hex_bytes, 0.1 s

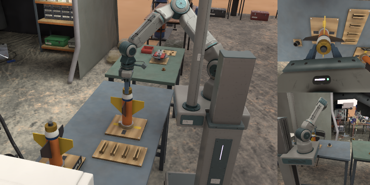R -42 675 1311, 0 100 1, -11 1 -99, 48. Base. Camera 1685, 1 47 88, 100 -3 0

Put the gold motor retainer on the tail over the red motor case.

7FC8017F87FC800973A6B800800800
